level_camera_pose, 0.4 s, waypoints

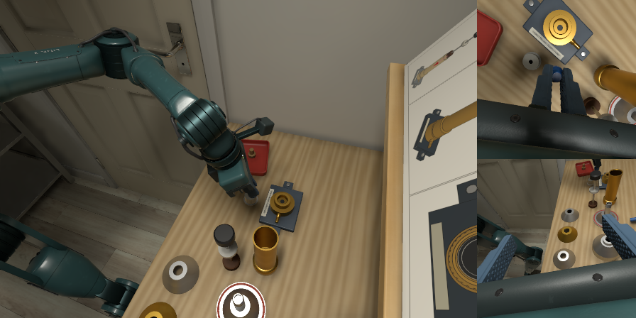R -235 310 -110, 10 41 91, 99 -4 -9, 110. L -8 473 317, 33 94 5, 16 0 -99, 11. Base. Camera 591, -6 77 64, 100 7 0
R441578223510541591599496491110 L498618329533594505516500401011 B500500500

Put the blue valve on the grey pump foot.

R441578222 L515626333535594505515500401007
